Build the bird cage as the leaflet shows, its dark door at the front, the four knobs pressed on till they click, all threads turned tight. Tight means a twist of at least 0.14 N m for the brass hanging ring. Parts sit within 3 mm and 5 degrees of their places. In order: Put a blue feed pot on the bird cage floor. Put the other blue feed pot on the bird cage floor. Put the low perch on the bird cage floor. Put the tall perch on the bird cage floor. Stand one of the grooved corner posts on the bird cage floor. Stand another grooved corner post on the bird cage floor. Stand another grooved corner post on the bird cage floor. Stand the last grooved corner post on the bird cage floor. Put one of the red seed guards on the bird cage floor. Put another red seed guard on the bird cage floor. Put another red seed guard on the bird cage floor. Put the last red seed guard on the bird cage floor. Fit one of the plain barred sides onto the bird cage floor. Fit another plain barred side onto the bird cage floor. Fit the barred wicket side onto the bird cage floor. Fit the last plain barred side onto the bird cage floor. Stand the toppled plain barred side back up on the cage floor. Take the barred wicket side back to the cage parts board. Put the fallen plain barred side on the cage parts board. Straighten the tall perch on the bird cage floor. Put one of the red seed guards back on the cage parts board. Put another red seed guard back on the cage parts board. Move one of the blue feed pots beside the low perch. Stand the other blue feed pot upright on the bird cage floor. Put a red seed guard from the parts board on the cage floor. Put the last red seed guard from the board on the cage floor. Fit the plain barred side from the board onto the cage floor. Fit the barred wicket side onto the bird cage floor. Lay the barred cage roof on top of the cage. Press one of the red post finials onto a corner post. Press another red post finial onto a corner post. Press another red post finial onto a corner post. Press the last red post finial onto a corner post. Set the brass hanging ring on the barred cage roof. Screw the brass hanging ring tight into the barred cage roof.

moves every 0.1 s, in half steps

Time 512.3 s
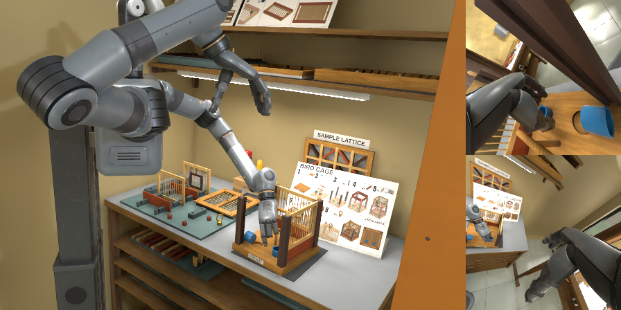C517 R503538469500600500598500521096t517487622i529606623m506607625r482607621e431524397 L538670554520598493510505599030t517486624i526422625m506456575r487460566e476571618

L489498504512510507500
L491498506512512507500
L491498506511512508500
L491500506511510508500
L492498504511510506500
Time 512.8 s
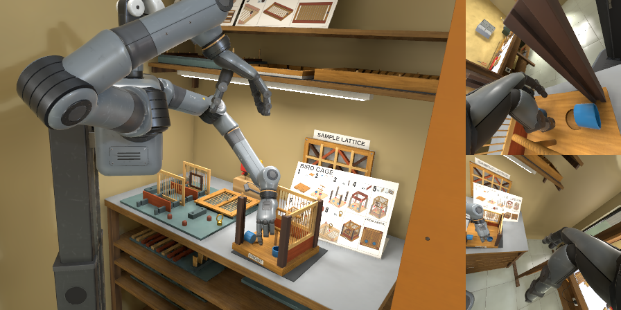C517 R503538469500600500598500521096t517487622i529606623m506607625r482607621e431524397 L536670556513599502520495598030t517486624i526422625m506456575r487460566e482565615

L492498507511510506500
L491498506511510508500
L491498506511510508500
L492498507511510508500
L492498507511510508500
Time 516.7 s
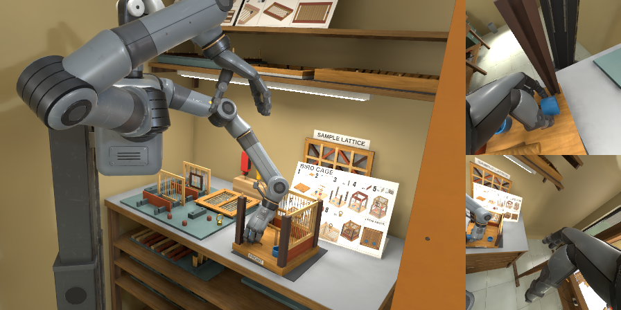C517 R503538469500600500598500521096t517487622i529606623m506607625r482607621e431524397 L526677568495594535554474580022t517480624i526428625m506456575r487460566e492565598

Lt501487497i499512497m500500498r500500499
Lt502475493i498523492m500500497r500500497
Lt503466488i497532487
Lt505468489m500500497r500500497
Lt507468489i497533487m500500497r500500497
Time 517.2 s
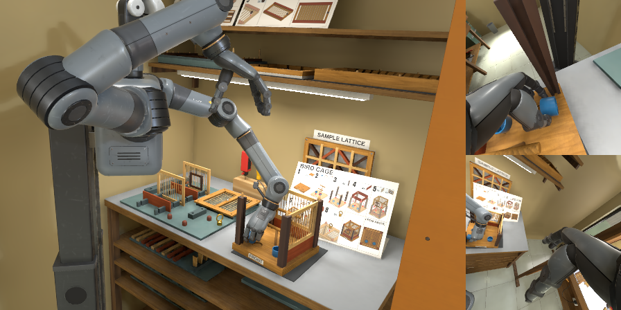C517 R503538469500600500598500521096t517487622i529606623m506607625r482607621e431524397 L527677568495594534554474580017t513476623i526429625m506456572r487460563e492565598

Lm500500497r500500497
Lt509468489m500500497r500500497
hold
Lm500500497r500499497
L504492495500498500500
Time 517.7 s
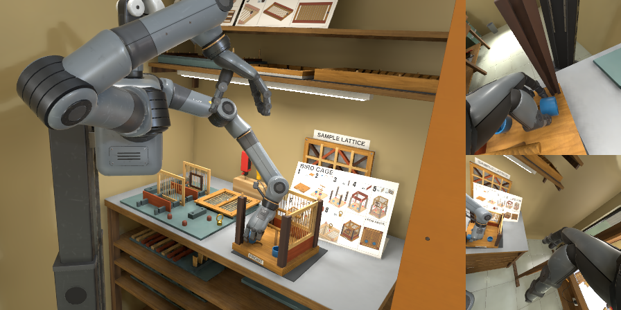C517 R503538469500600500598500521096t517487622i529606623m506607625r482607621e431524397 L527677568495594535554474580017t513476623i526429625m506456567r487459559e492565598

L508486489t509468489m500500497
L510488487500494500500m500500497r500499499
L510496487499488502500
L510500487499486502500
L508500489498486499500
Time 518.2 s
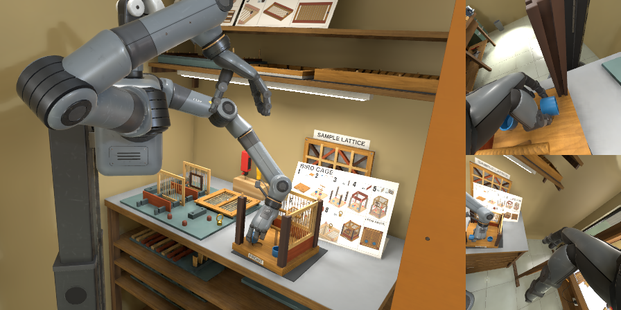C517 R503538469500600500598500521096t517487622i529606623m506607625r482607621e431524397 L529675565491594534548474584018t514477623i526429625m506456563r487458557e492565597

L507500490498486499500
L506500492500486500500
L506498492500486500500
L506498492497486500500t509468488i497533486m500499500r500499499
L506500492497486500500
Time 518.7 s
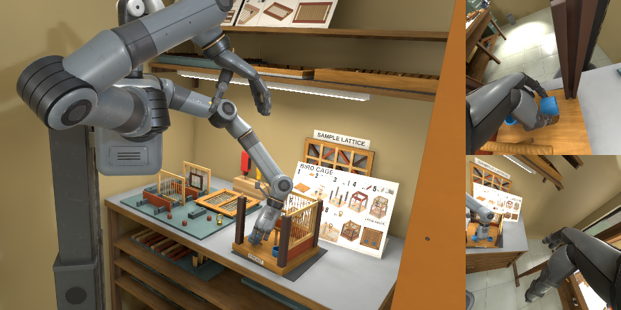C517 R503538469500600500598500521096t517487622i529606623m506607625r482607621e431524397 L531674562487594531536475590018t515477623i526429625m506456563r486458557e492566597

L505500494500486500500
L506500492500486500500
L506500492500486500500
L506500492500486500500
L506498492497486500500
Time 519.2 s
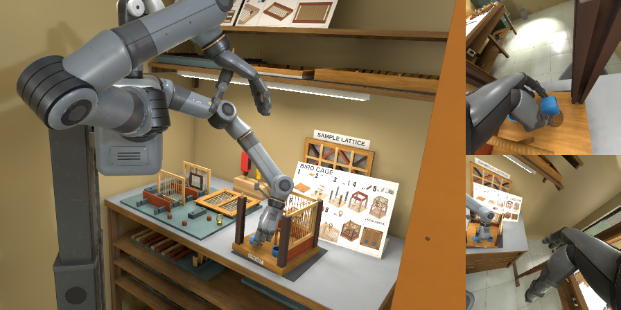C517 R503538469500600500598500521096t517487622i529606623m506607625r482607621e431524397 L532675560483594529523475594018t516477623i526429625m506455563r486457556e491567597

L505500494497486500500
L505500494500486500500
L505500494500486500500
L505500494498486499500
L503500492498486499500
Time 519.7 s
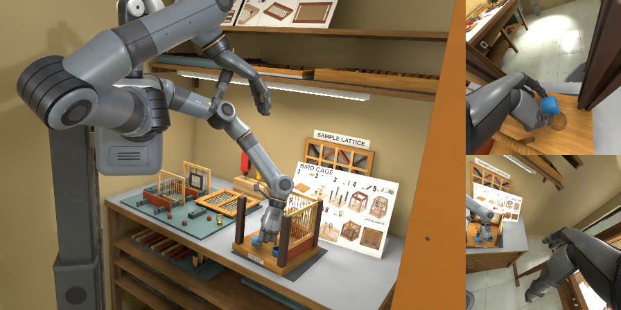C517 R503538469500600500598500521096t517487622i529606623m506607625r482607621e431524397 L533675558479595525510477597018t516477623i526429625m506455563r486457556e491567598

L503500492499486502500
L505500494499486502500
L506500492500486500500
L505498494498486499500
L505498494498486499500
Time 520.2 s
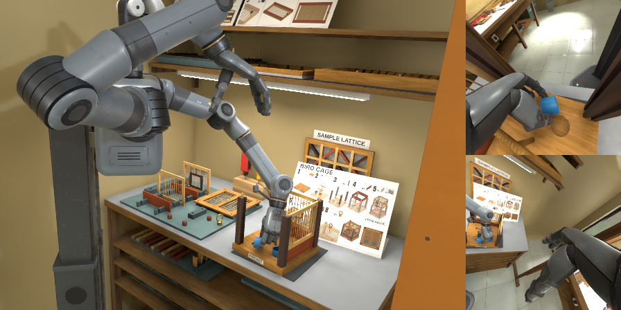C517 R503538469500600500598500521096t517487622i529606623m506607625r482607621e431524397 L535675556476595521497478597018t516477623i526429625m506455563r486457556e490567599

L505500494499486502500
L505500494499486502500
L505500494498488499500
L505500494498488499500
L502500494500488500500
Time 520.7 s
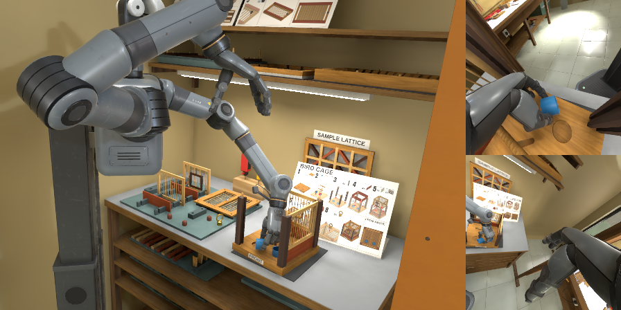C517 R503538469500600500598500521096t517487622i529606623m506607625r482607621e431524397 L536675554473595517485479597018t516477623i526429625m506455563r486457556e490568600

L502500494500490500500
L504498495500492500500
L502500497500492500500
L501500498500492500500
L501500498498494499500
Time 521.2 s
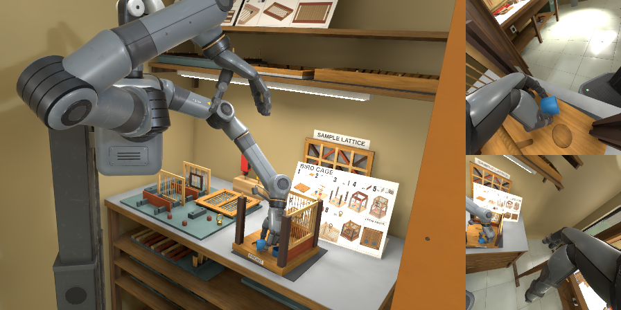C517 R503538469500600500598500521096t517487622i529606623m506607625r482607621e431524397 L536675553472595514477479595018t516477623i526429625m506455563r486457556e490567601

L502498497498494499500
L502500497499494502500
hold
hold
hold
hold
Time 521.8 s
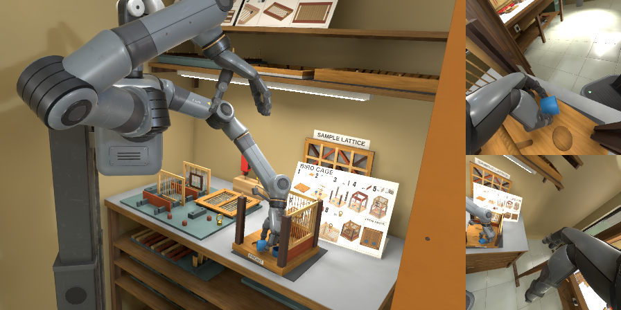C517 R503538469500600500598500521096t517487622i529606623m506607625r482607621e431524397 L537675552471595512473479594018t516477623i526429625m506455563r486457556e489568601

hold
L500504500
L500510500
L500512500
L500510500
hold
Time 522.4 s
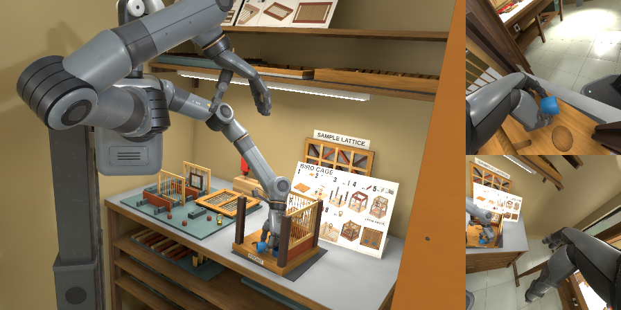C517 R503538469500600500598500521096t517487622i529606623m506607625r482607621e431524397 L537677552471595512473479594018t516477623i526429625m506455563r486457556e489570600

hold
hold
Lt506475493i498526491
Lt502491499i499509498
Lt500501500i500499500
Lt500501500
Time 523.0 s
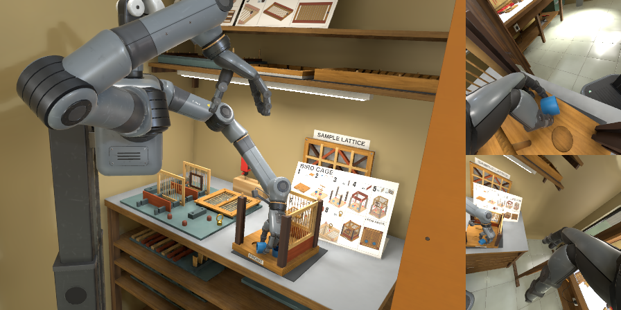C517 R503538469500600500598500521096t517487622i529606623m506607625r482607621e431524397 L537677552471595512473479594021t517479624i526428625m506455563r486457556e489570600

Lt500501499i500498500
Lt500502500i500498500
Lt500506500i500495500m500500502r500501502
Lt500506500i500494500m500501505r500501505
Lt500504500i500497500m500502507r500501505
